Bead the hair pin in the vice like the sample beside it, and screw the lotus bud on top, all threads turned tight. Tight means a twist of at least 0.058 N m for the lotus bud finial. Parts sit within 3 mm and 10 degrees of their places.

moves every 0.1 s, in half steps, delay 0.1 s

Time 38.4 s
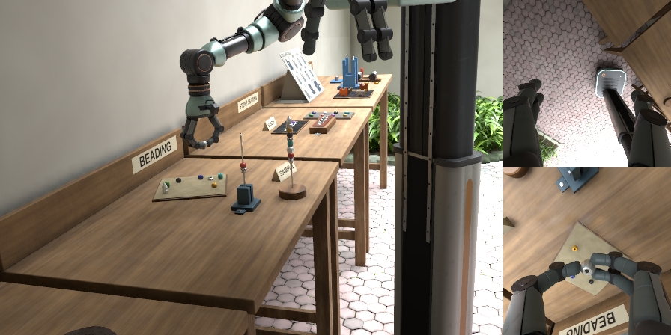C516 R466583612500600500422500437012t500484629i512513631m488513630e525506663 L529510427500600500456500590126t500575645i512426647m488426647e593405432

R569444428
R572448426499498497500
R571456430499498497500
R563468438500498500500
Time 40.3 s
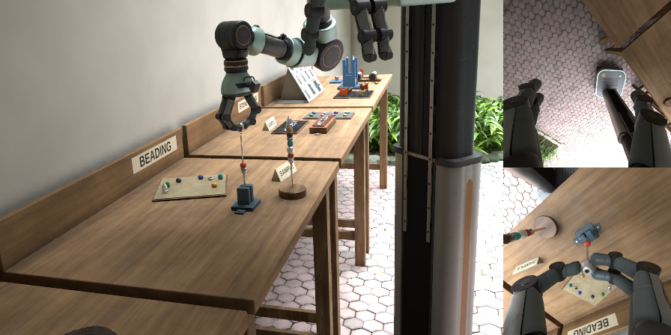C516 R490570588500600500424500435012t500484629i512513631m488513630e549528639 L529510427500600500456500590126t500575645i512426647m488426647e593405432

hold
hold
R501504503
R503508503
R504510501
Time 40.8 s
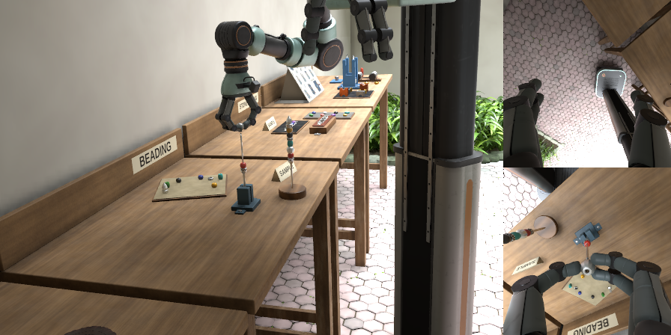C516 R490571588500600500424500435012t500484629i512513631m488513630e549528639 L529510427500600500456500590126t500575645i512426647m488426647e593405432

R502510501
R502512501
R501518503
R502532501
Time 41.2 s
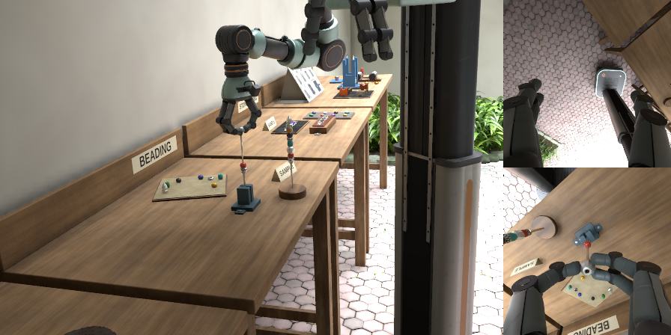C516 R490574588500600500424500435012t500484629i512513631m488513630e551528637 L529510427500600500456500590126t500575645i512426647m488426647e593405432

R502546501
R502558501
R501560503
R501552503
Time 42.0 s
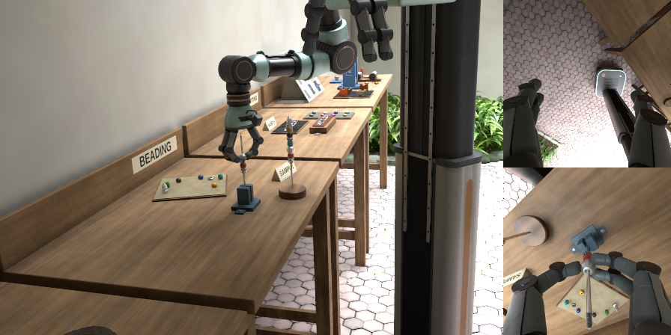C516 R490591588500600500424500435012t500484629i512513631m488513630e557530631 L529510427500600500456500590126t500575645i512426647m488426647e593405432

hold
Rt500502499i500498499m500498499
Rt500499500i500499500m500499500
Rt500498500i500502500m500502500
Rt500497500i500503500m500503500
Rt500496500i500505500m500505500
hold
Rt500499500i500504500
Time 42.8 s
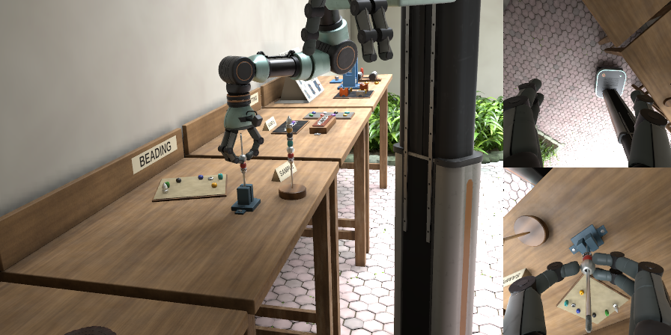C516 R490591588500600500424500435017t500481629i512515631m488516630e557530631 L529510427500600500456500590126t500575645i512426647m488426647e593405432

hold
Rm500501500
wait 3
R498492506
R493482514
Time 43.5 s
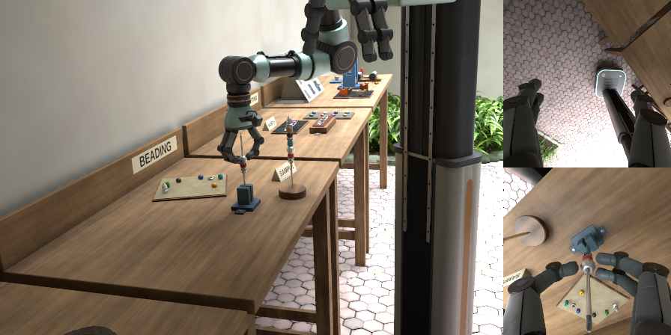C516 R490591588500600500424500435022t500480629i512519631m488519631e557530631 L529510427500600500456500590126t500575645i512426647m488426647e593405432

R477482532
R459494553
R449510575500494500500
R453520593498484499500
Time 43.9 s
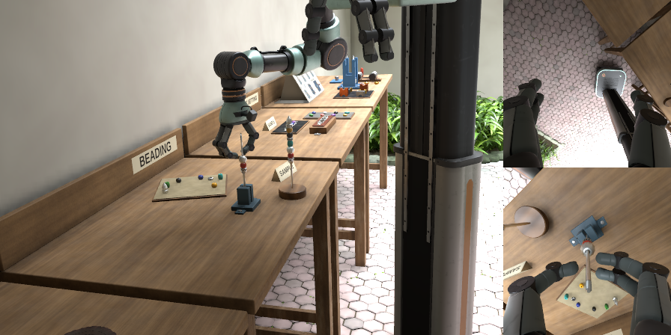C516 R485589593500600500424500435022t500480629i512519631m488519631e549526641 L529510427500600500456500590126t500575645i512426647m488426647e593405432

R463526601498472499500
R472528605500458500500
R477530602500446500500
R480532606500438500500
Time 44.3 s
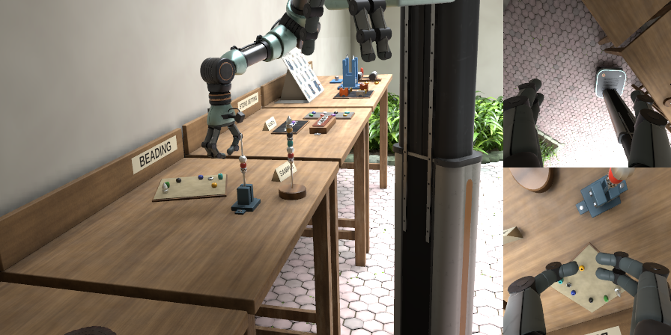C516 R476595616500600500441500419022t500480629i512519631m488519631e533506664 L528510428500600500456500590126t500575645i512426647m488426647e593405432

R481536604499438502500
R484542603499442502500
R486544589500454500500
R488544572502466501500
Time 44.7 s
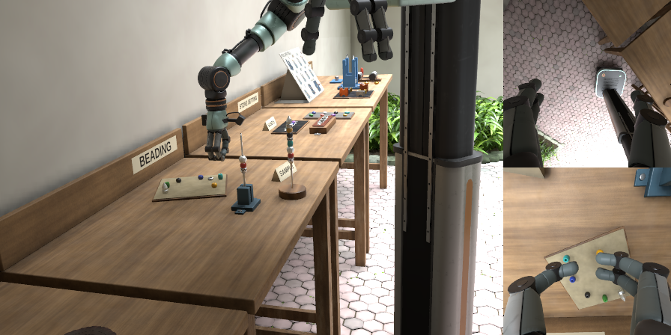C516 R472602635500600499475500403022t500480629i512519631m488519631e529499668 L529510427500600500456500590126t500575645i512426647m488426647e593405432

R493538547501480503500
R500530523
R501520509500496500500
R501510503
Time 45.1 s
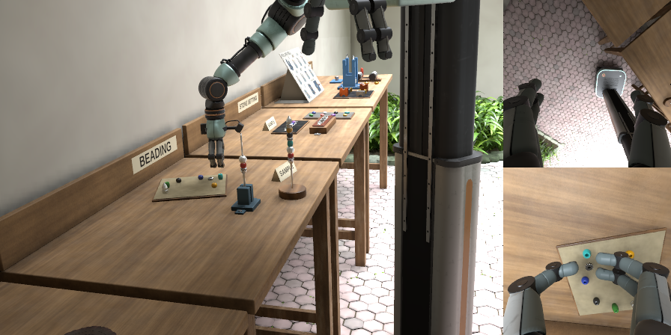C516 R470611646500600500492500400022t500480629i512519631m488519631e530504665 L529510428500600500456500590126t500575645i512426647m488426647e593405432

hold
R502500501
hold
hold
hold
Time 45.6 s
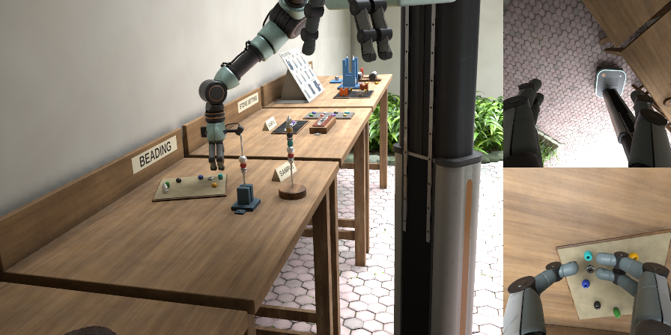C516 R470612646500600500492500400022t500480629i512519631m488519631e530505664 L529510428500600500456500590126t500575645i512426647m488426647e593405432

hold
hold
hold
R503498499
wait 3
R503510499
R503524499
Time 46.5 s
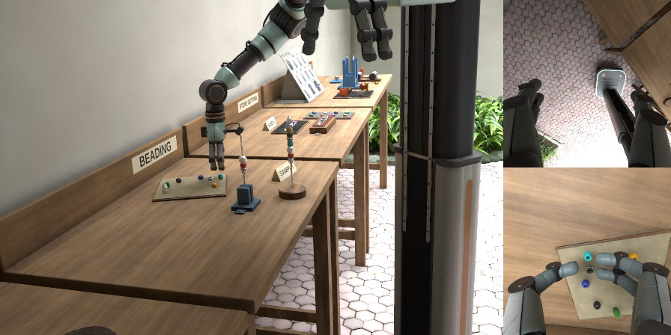C516 R470612646500600500492500400022t500480629i512519631m488519631e530506664 L529510428500600500456500590126t500575645i512426647m488426647e593405432

R501532498
R501530498
R501522498
R503516499
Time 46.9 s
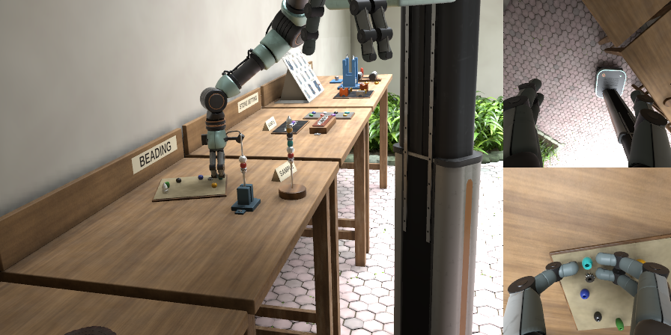C516 R470618646500600500492500400022t500480629i512519631m488519631e531511660 L529510428500600500456500590126t500575645i512426647m488426647e593405432

R502508501
R502504501
hold
hold
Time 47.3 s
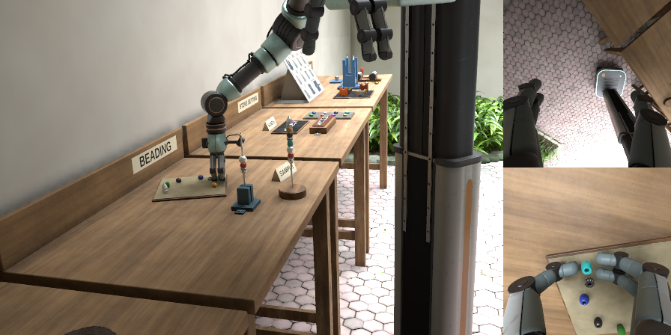C516 R470620645500600500492500400022t500480629i512519631m488519631e532513658 L529510428500600500456500590126t500575645i512426647m488426647e593405432

hold
Rt500505500i500494499m500495500
hold
Rt500505500m500495500
Rt500503500i500495500m500495500
Rt500503500i500495500m500495500
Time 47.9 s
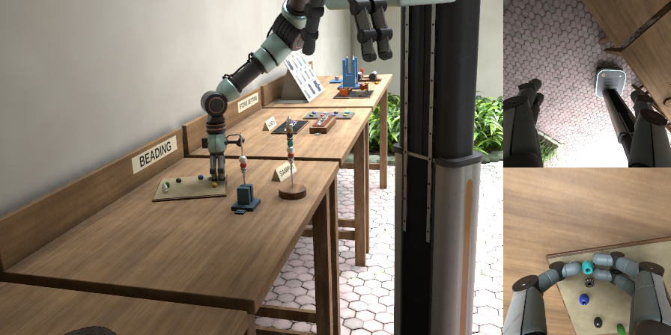C516 R470620645500600500492500400013t500484629i512514630m488515631e532513658 L529510428500600500456500590126t500575645i512426647m488426647e593405432

Rm500495500
Rt500498500i500498500m500495500
Rt500500499m500499499
Rt500502498i500498499m500499498
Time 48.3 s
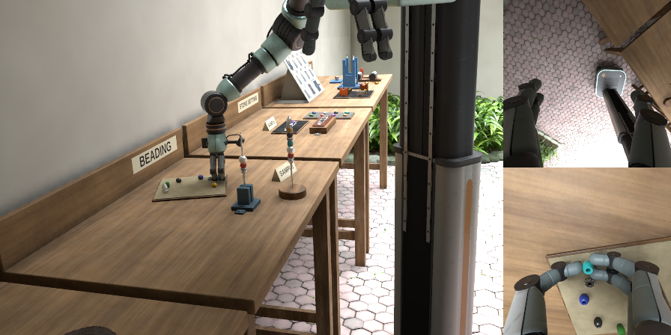C516 R470620645500600500492500400008t500486630i512511631m488510631e532513658 L529510428500600500456500590126t500575645i512426647m488426647e593405432

Ri500499499m500500499
R502488501t500503499
R502470501m500499500
R502446494500506500500i500498499m500498499
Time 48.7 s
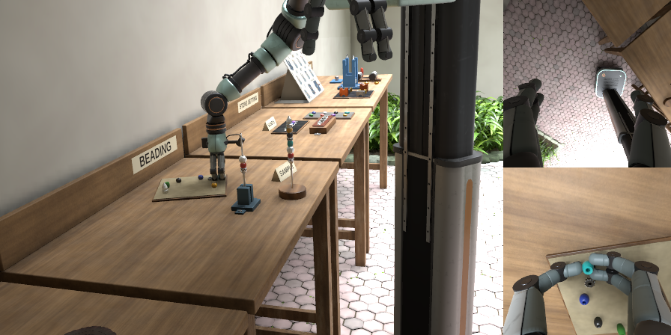C516 R470619646500600500492500400007t500486629i512511630m488510631e531511660 L529510428500600500456500590126t500575645i512426647m488426647e593405432

R505422481500514500500
R509412459500520500500
R513412436500528500500t500503499i500497499
R514414422500534500500m500497499
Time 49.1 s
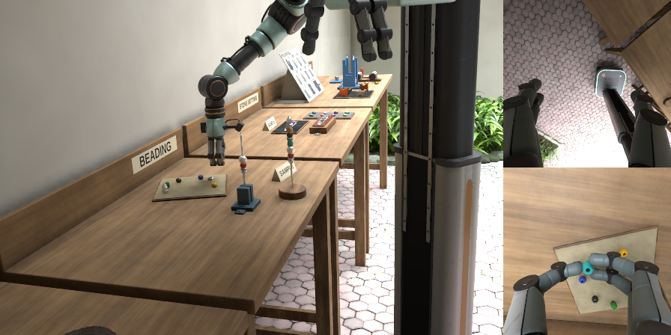C516 R471603640500600500482500402007t500486629i512510630m488510630e527496670 L529510428500600500456500590126t500575645i512426647m488426647e593405432

R517420419498538499500t500504499
R520424416498540499500
R524426411498542499500i500497499m500497499
R528430412500542500500
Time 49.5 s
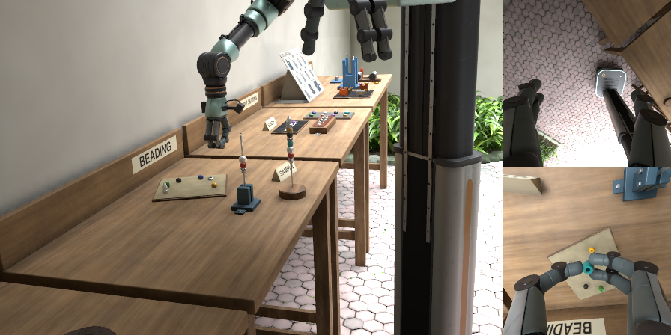C516 R474589625500600500459500409006t500487629i512510630m488510631e521488672 L528510427500600500456500590126t500575645i512426647m488426647e593405432

R531432409500542500500
R536442413500536500500
R540450415498532499500
R542460422498526499500
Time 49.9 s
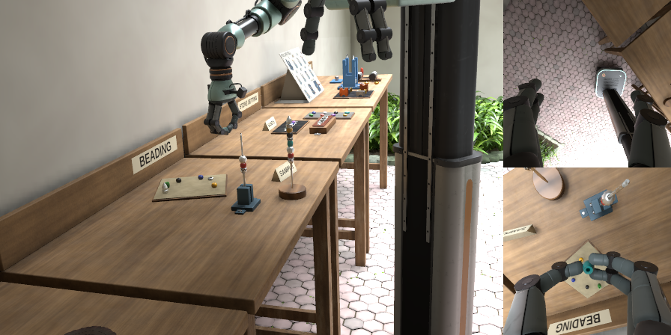C516 R481574604500600500433500425006t500487629i512510631m488510631e529504665 L529510428500600500456500590126t500575645i512426647m488426647e593405432

R540472427500520500500
R537484439500514500500
R529496457
R516504478501502498500
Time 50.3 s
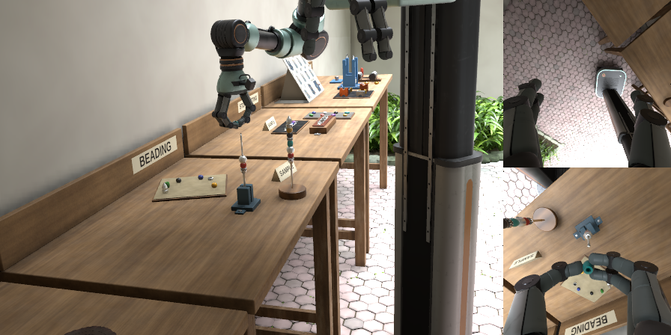C516 R488569590499600499424499435006t500487629i512510631m488510631e545525644 L529510427500600500456500590126t500575645i512426647m488426647e593405432

R509506493
R504506500
hold
hold
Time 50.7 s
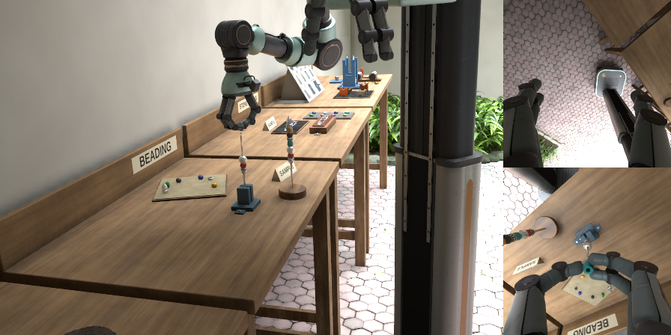C516 R490570588500600500424500435006t500487629i512510631m488510631e548527639 L529510427500600500456500590126t500575645i512426647m488426647e593405432

hold
R501504503
R501508503
R501512503
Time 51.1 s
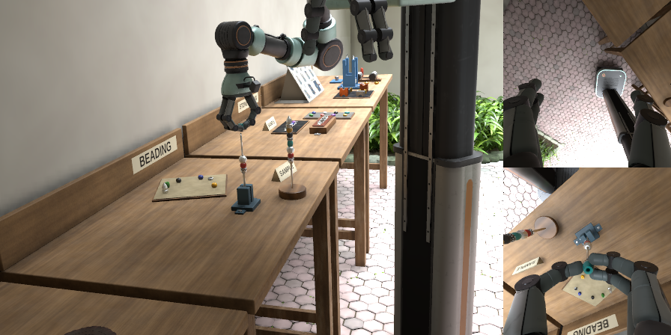C516 R490571588500600500424500435006t500487629i512510631m488510631e549527639 L529510427500600500456500590126t500575645i512426647m488426647e593405432

R501512503
R501516503
R502522501
R502540501
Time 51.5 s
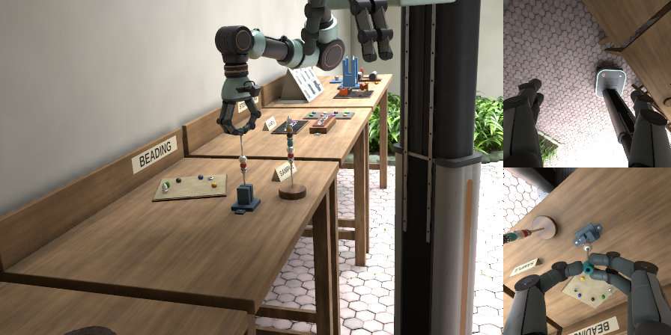C516 R490574588500600500424500435006t500487629i512510631m488510631e551528637 L529510427500600500456500590126t500575645i512426647m488426647e593405432

R502552501
R501554503
R501542503
R502524501
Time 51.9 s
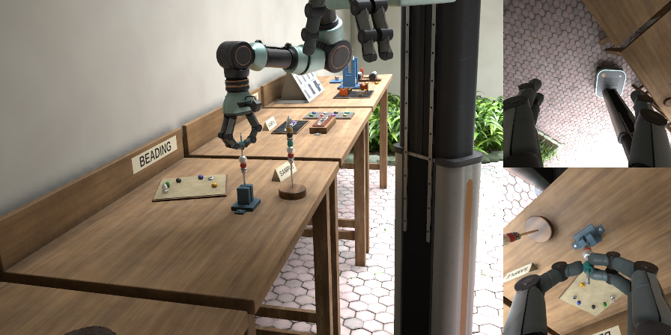C516 R490583588501600500424500435006t500487629i512510631m488510631e554529634 L529510427500600500456500590126t500575645i512426647m488426647e593405432

hold
hold
R501498503
Rt500503498m500498499
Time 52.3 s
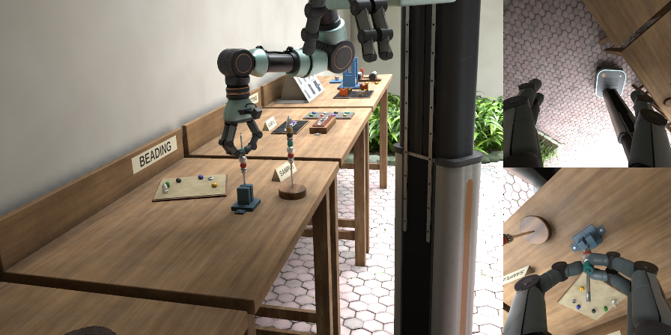C516 R490586588500600500424500435006t500487630i512510631m488510631e555530633 L529510427500600500456500590126t500575645i512426647m488426647e593405432

Rt500501500i500499500m500499500
Rt500499500i500501500m500501500
Rt500498500i500502500m500502500
Rt500496500i500504500m500504500
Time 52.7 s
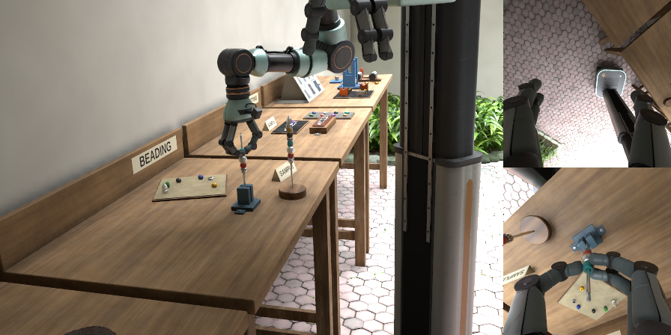C516 R490586588500600500424500435007t500486630i512511631m488510631e555530633 L529510427500600500456500590126t500575645i512426647m488426647e593405432

Rt500495500i500505500m500505500
Rt500493500i500508500m500509500
Rt500496500m500507500
hold
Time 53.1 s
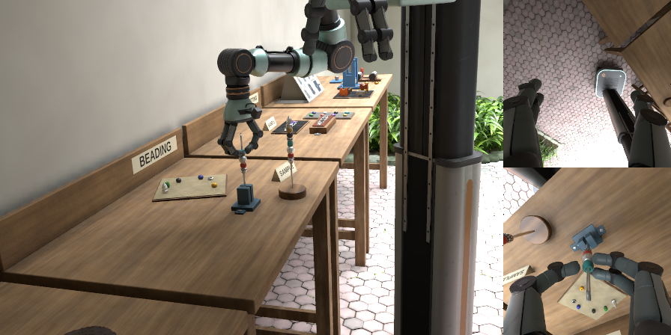C516 R490586588500600500424500435017t500481630i512516631m488515631e555530633 L529510427500600500456500590126t500575645i512426647m488426647e593405432

hold
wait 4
R499496502
R495488509
R484480522
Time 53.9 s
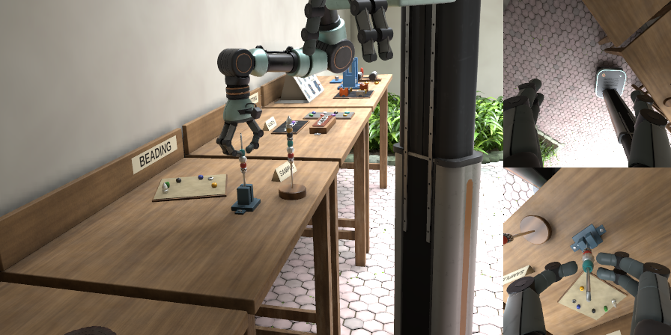C516 R490586588500600500424500435024t500479630i512520631m488520631e555530633 L529510427500600500456500590126t500575645i512426647m488426647e593405432

R466488545
R449502569
R447520587500496500500
R449532598500490500500
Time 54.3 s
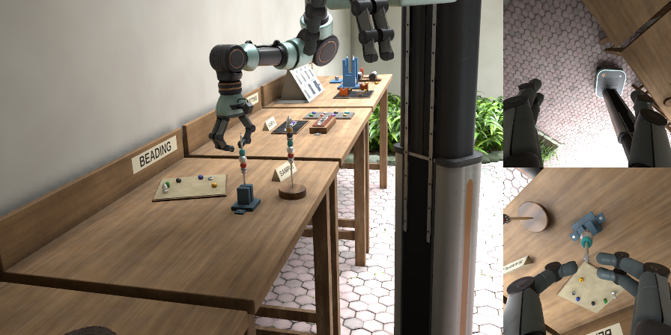C516 R482585598500600500424500435024t500479630i512520631m488520631e539518653 L529510427500600500456500590126t500575645i512426647m488426647e593405432

R456538601499482502500
R462540603499476502500
R465540602500474500500
R465542600500472500500
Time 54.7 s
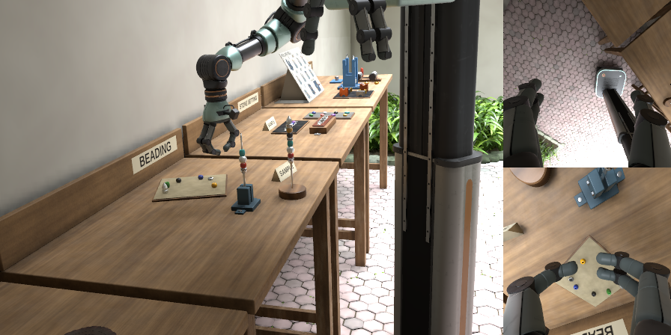C516 R473592616500600500432500427024t500479630i512520631m488520631e531506664 L528510428500600500456500590126t500575645i512426647m488426647e593405432

R467546601499472502500
R470550598499476502500
R476550583502482501500
R482548561502486501500
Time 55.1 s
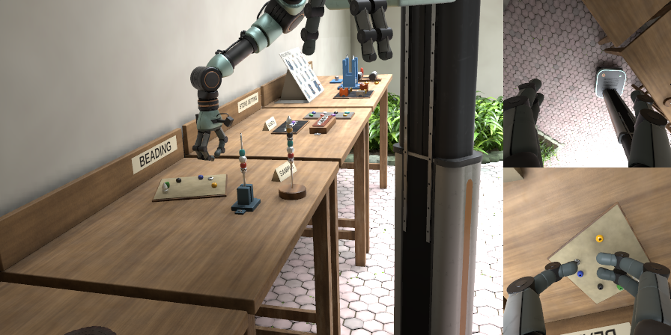C516 R466602637500600499447500415024t500479630i512520631m488520631e527501666 L529510428500600500456500590126t500575645i512426647m488426647e593405432

R489540536
R496528518
R500516506
R502508501
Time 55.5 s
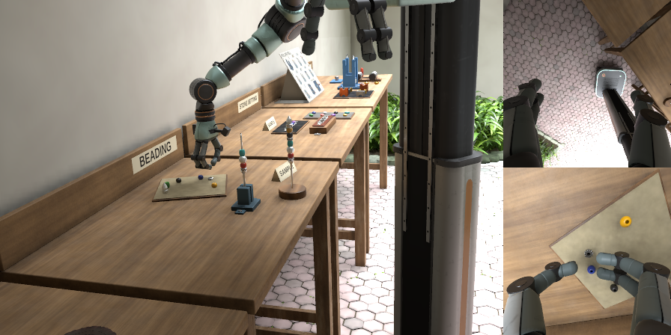C516 R462611646500600500452500412024t500479630i512520631m488520631e527507662 L528510428500600500456500590126t500575645i512426647m488426647e593405432

hold
hold
hold
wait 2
R502510501497500501500
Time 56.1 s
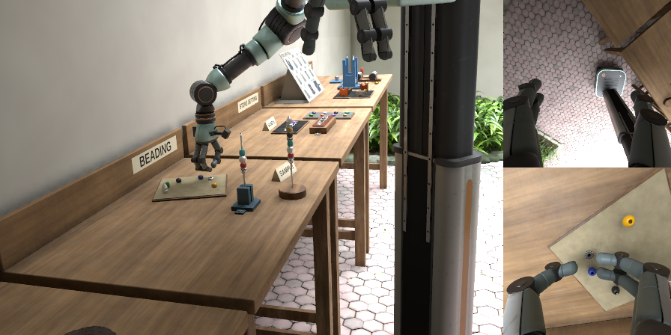C516 R462612646500600500452500412024t500479630i512520631m488520631e527509661 L529510428500600500456500590126t500575645i512426647m488426647e593405432

R504524501495500502500
R504532500495500502500
R503530499497500503500
R500522500
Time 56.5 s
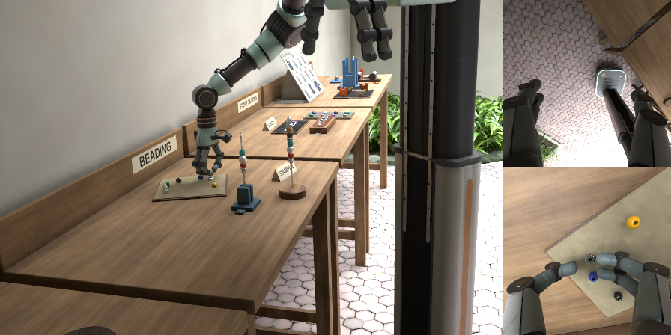C516 R463616647499600498452497412024t500479630i512520631m488520631e527512658 L529510428500600500456500590126t500575645i512426647m488426647e593405432

R500514500
R500508500
R504504501
hold
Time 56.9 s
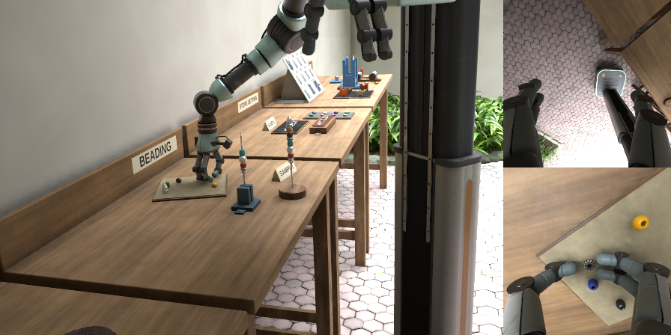C516 R462620646498600497452497412024t500479630i512520631m488520631e527515656 L529510428500600500456500590126t500575645i512426647m488426647e593405432

R502500501
hold
hold
Rt500506500i500494499m500494499
hold
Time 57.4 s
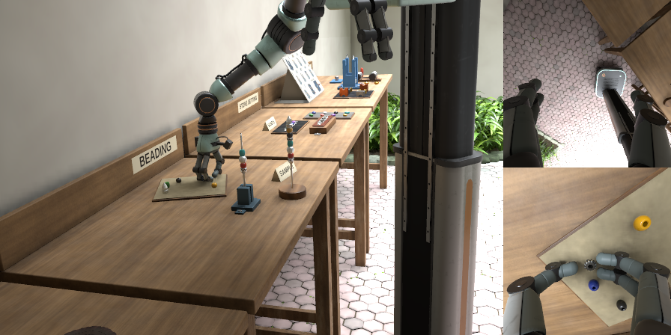C516 R463620646498600497452497412023t500480629i512520631m488520631e527515655 L529510427500600500456500590126t500575645i512426647m488426647e593405432

hold
Rt500503500i500495500m500495500
Ri500495500m500495500
Rt500497500m500495500
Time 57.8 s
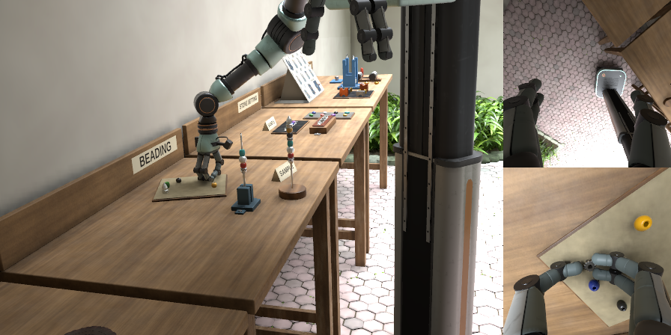C516 R463620647498600497452497412011t500486629i512513630m488514630e527515655 L529510428500600500456500590126t500575645i512426647m488426647e593405432

Ri500495500m500495500
Ri500495500m500495500
Ri500495500m500495500
Rt500499501i500495500m500495500
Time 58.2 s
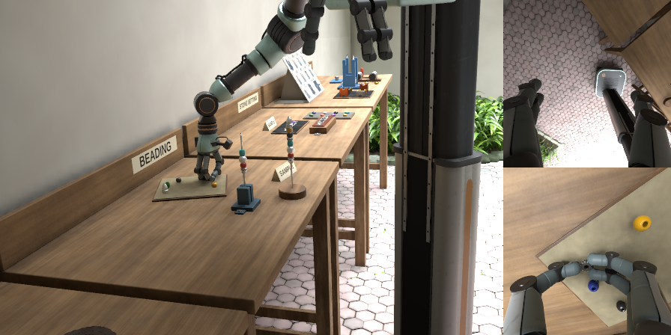C516 R462620646498600497452497412008t500483629i512508631m488508631e527515655 L529510427500600500456500590126t500575645i512426647m488426647e593405432

Rt500503499i500500499m500500499
Rt500504499
Rt500506499i500500499m500500499
Ri500498499
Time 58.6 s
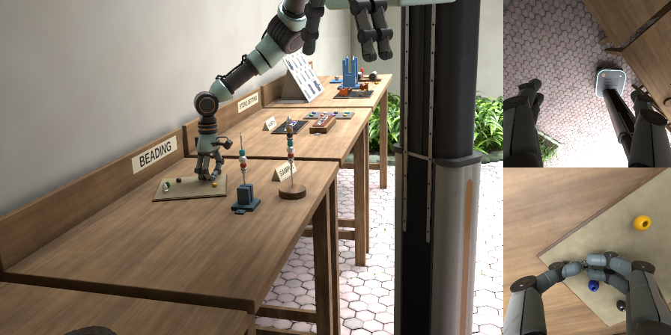C516 R463620647498600497452497412006t500485629i512508630m488508630e527515655 L529510428500600500456500590126t500575645i512426647m488426647e593405432

R502488501m500497499
R502470501
R505444493500502500500
R508420477499506502500
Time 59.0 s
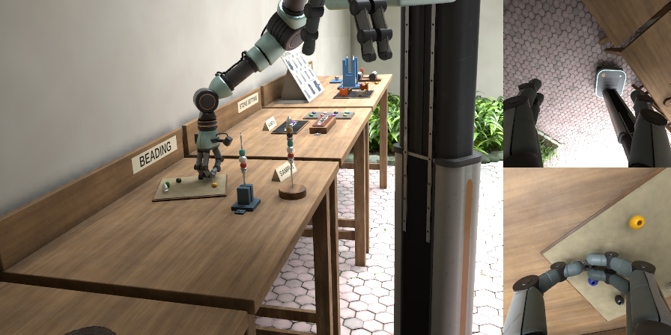C516 R463615646498600497452497413005t500486629i512508631m488508631e528510660 L528510428500600500456500590126t500575645i512426647m488426647e593405432

R515408459500510500500
R523410438501512498500
R528414423501514498500
R530420417501518498500
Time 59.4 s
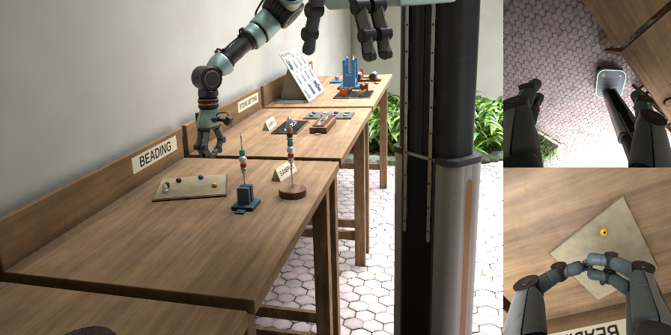C516 R466598637498600498446497416004t500486629i512508631m488507631e525497669 L529510428500600500456500590126t500575645i512426647m488426647e593405432

R534424414501520498500
R536426413501520498500
R541430413501518498500
R543436411501518498500
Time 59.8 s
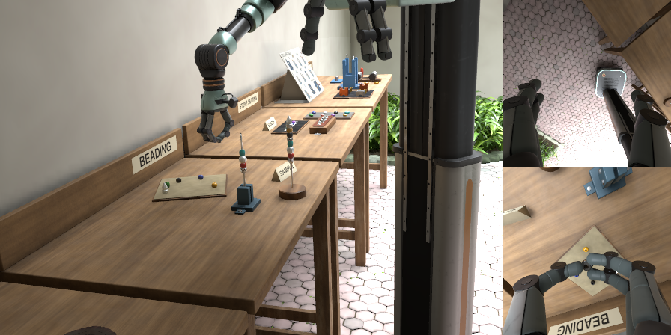C516 R474581616499600500434499425004t500486629i512508631m488507631e519486672 L528510427500600500456500590126t500575645i512426647m488426647e593405432

R545444412501518498500
R546452417501514498500
R545462423499512497500
R543472429500510500500
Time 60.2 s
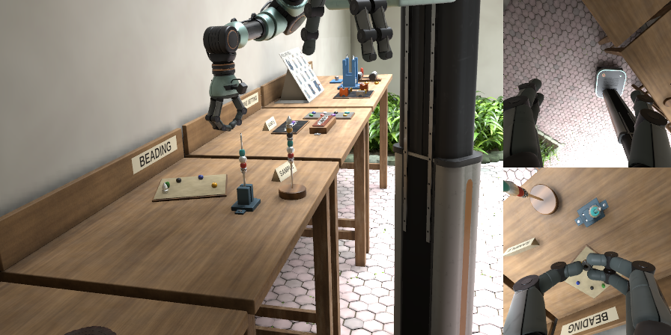C516 R483571599500600500426500432004t500486629i512508631m488507630e532508662 L529510428500600500456500590126t500575645i512426647m488426647e593405432

R539482435500508500500
R530492453
R521500472
R513506488
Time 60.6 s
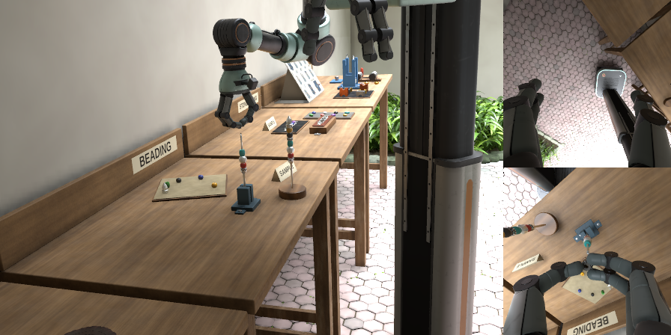C516 R489569589500600500424500435004t500486629i512508631m488507630e544524645 L529510427500600500456500590126t500575645i512426647m488426647e593405432

R506508496
hold
hold
hold
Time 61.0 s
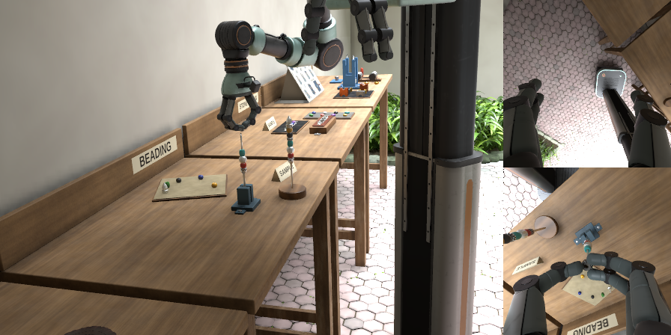C516 R490570588500600500424500435004t500486629i512508631m488507630e549528639 L529510427500600500456500590126t500575645i512426647m488426647e593405432

hold
R502504501
R501510503
R503514503
R503514503
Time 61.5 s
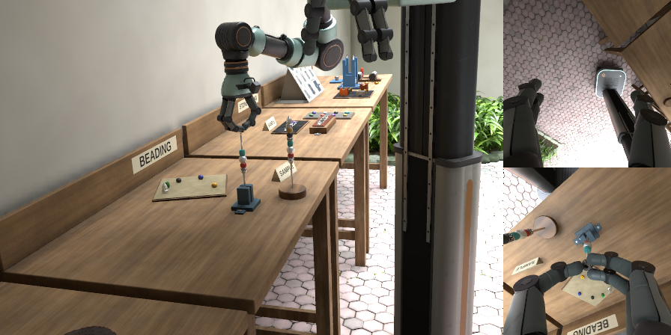C516 R490571588500600500424500435004t500486629i512508631m488507630e549528639 L529510427500600500456500590126t500575645i512426647m488426647e593405432

R502522501
R502534501
R504542501
R503542503
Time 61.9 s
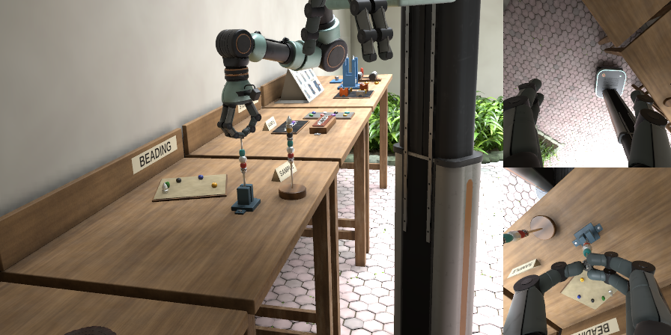C516 R490577588500600500424500435004t500487629i512508631m488507631e553529636 L529510427500600500456500590126t500575645i512426647m488426647e593405432

R503528503
hold
R503502503
hold
